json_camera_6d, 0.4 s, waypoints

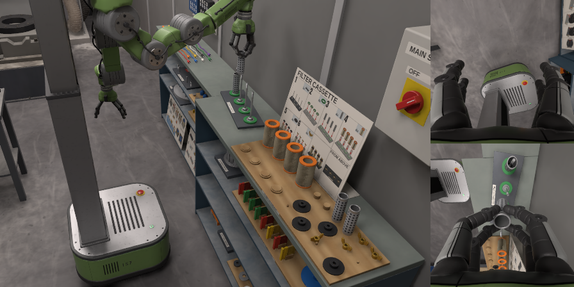R 113 -386 1622, -3 82 57, 93 -18 31, 3, tips 19 -10 145, 18 9 145, -18 9 145, -18 -9 145. L -563 -155 2043, -3 83 56, 100 2 1, 126, tips 18 74 147, 18 -74 147, -18 -74 147, -18 74 147. Base. Camera 1622, 3 -82 -57
{"right": {"position": [0.113, -0.386, 1.622], "rotation": [-0.361, -0.537, 0.762, 0.932, -0.181, 0.314], "gripper": 0.003, "thumb": [0.019, -0.010, 0.145], "index": [0.018, 0.009, 0.145], "middle": [-0.018, 0.009, 0.145], "ring": [-0.018, -0.009, 0.145]}, "left": {"position": [-0.563, -0.155, 2.043], "rotation": [0.001, -0.563, 0.826, 1.000, 0.022, 0.014], "gripper": 0.126, "thumb": [0.018, 0.074, 0.147], "index": [0.018, -0.074, 0.147], "middle": [-0.018, -0.074, 0.147], "ring": [-0.018, 0.074, 0.147]}, "base": [0.000, 0.000, 0.000]}

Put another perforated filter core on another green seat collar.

{"right": {"position": [0.115, -0.384, 1.619], "rotation": [-0.360, -0.542, 0.760, 0.932, -0.181, 0.313], "gripper": 0.000, "thumb": [0.018, -0.002, 0.141], "index": [0.018, -0.004, 0.139], "middle": [-0.018, -0.003, 0.139], "ring": [-0.018, 0.004, 0.139]}, "left": {"position": [-0.563, -0.156, 2.041], "rotation": [0.001, -0.566, 0.824, 1.000, 0.023, 0.014], "gripper": 0.126, "thumb": [0.018, 0.074, 0.147], "index": [0.018, -0.074, 0.147], "middle": [-0.018, -0.074, 0.147], "ring": [-0.018, 0.074, 0.147]}, "base": [-0.002, 0.023, 0.000]}
